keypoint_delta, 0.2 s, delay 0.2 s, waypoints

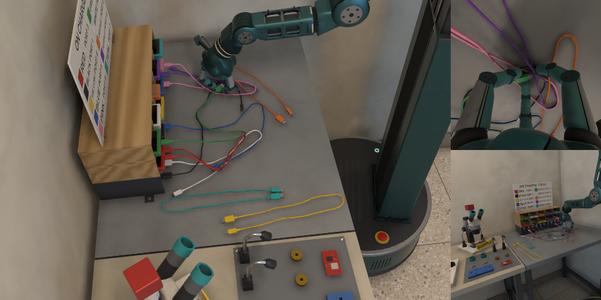R -82 1039 1078, -5 98 20, 98 2 18, 29, tips 0 -17 153, 26 15 153, -18 11 152. Base. Camera 1058, -5 78 62, 100 6 0

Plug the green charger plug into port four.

R500502500505500501496499500t500500500i500500500m505497501 B500500500
